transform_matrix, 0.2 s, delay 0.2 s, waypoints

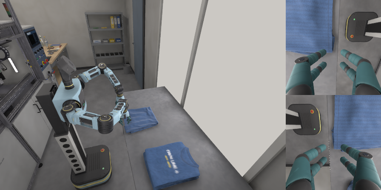R 439 -139 937, 0 0 -100, 100 0 0, 35, tips 19 -25 131, 19 26 131, -19 26 131, -19 -25 131. L 440 104 937, 0 0 -100, -100 0 0, 34, tips 19 25 131, 19 -25 131, -19 -26 131, -19 25 131. Base. Camera 351 -1002 1810, 24 80 -56, 96 -28 1
right matrix: 0.004 1.000 0.000 0.439 1.000 -0.004 0.000 -0.139 0.000 0.000 -1.000 0.937; gripper: 0.035; thumb: 0.019 -0.025 0.131; index: 0.019 0.026 0.131; middle: -0.019 0.026 0.131; ring: -0.019 -0.025 0.131
left matrix: -0.002 -1.000 0.001 0.440 -1.000 0.002 -0.002 0.104 0.002 -0.001 -1.000 0.937; gripper: 0.034; thumb: 0.019 0.025 0.131; index: 0.019 -0.025 0.131; middle: -0.019 -0.026 0.131; ring: -0.019 0.025 0.131
base: 0.000 0.000 0.000

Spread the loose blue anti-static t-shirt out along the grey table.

right matrix: 0.004 1.000 0.001 0.439 1.000 -0.004 -0.005 -0.141 -0.005 0.001 -1.000 0.930; thumb: 0.019 -0.025 0.132; middle: -0.019 0.025 0.131
left matrix: -0.002 -1.000 -0.006 0.441 -1.000 0.002 0.002 0.104 -0.002 0.006 -1.000 0.929; ring: -0.019 0.026 0.131
base: -0.001 0.000 0.000
